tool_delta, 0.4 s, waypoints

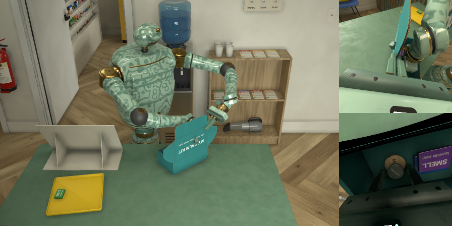R 81 1194 1643, 0 100 -2, -80 -1 -60, 56. L 172 1011 1622, -67 55 -50, -60 0 80, 2. Base. Camera 2002, -1 49 87, 100 3 0

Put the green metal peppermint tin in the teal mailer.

R501503451500500500500 L500500501500500500498
